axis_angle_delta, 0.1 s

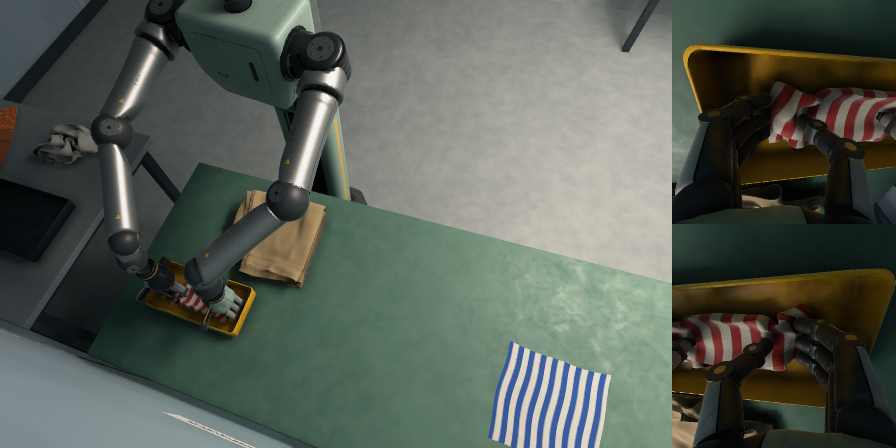R 648 -62 27, -1 15 -99, 11 -98 -15, 24, tips 0 -22 145, 23 20 146, 0 20 147, -23 20 147. L 628 100 25, 2 -15 -99, 11 -98 15, 30, tips 0 25 145, 23 -23 146, 0 -22 147, -23 -23 146. Base. Camera 782 695 1280, -38 -29 -88, -44 89 -10

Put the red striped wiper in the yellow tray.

right position: 0.1 -0.4 -0.1; gripper: 2.6; thumb: 0.0 0.0 0.0; index: 0.0 0.1 0.1; middle: 0.0 0.2 0.1; ring: 0.0 0.1 0.0
left position: 0.0 0.1 -0.2; rotation: -1.00 0.08 -0.03 0.1; gripper: 3.2; thumb: 0.0 0.0 0.0; index: 0.0 0.0 0.0; middle: 0.0 -0.3 0.1; ring: 0.0 0.0 0.0
